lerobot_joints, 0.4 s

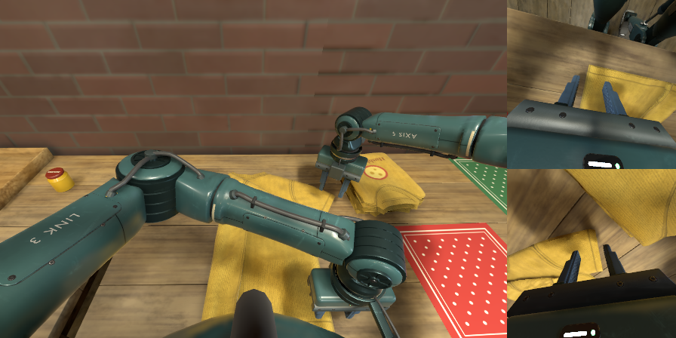R joints 90 34 -109 75 -85 72 71, 549 -218 874, 0 0 -100, -51 -86 0, 43. L joints 76 -13 -98 97 76 -86 111, 248 -144 877, 0 0 -100, 0 100 0, 44. Torso joints 407. Base. Head 0 42. Camera 113 0 1342, 74 0 -67, 0 -100 0
{"right_j1.pos": 89.6, "right_j2.pos": 34.0, "right_j3.pos": -108.6, "right_j4.pos": 74.7, "right_j5.pos": -85.3, "right_j6.pos": 71.8, "right_j7.pos": 70.7, "right_grip.pos": 39, "left_j1.pos": 76.0, "left_j2.pos": -12.5, "left_j3.pos": -98.3, "left_j4.pos": 97.3, "left_j5.pos": 75.9, "left_j6.pos": -86.3, "left_j7.pos": 111.3, "left_grip.pos": 40, "t1.pos": 407.5, "forward.pos": 0.0, "left.pos": 0.0, "turn_left.pos": 0.0, "pan.pos": 0.1, "tilt.pos": 42.0}

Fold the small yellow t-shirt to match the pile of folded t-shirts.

{"right_j1.pos": 87.5, "right_j2.pos": 33.2, "right_j3.pos": -109.0, "right_j4.pos": 73.2, "right_j5.pos": -86.2, "right_j6.pos": 69.9, "right_j7.pos": 70.4, "right_grip.pos": 39, "left_j1.pos": 74.2, "left_j2.pos": -12.3, "left_j3.pos": -100.5, "left_j4.pos": 96.1, "left_j5.pos": 73.9, "left_j6.pos": -84.6, "left_j7.pos": 110.6, "left_grip.pos": 40, "t1.pos": 407.4, "forward.pos": 0.1, "left.pos": -0.1, "turn_left.pos": 0.0, "pan.pos": 0.1, "tilt.pos": 42.2}
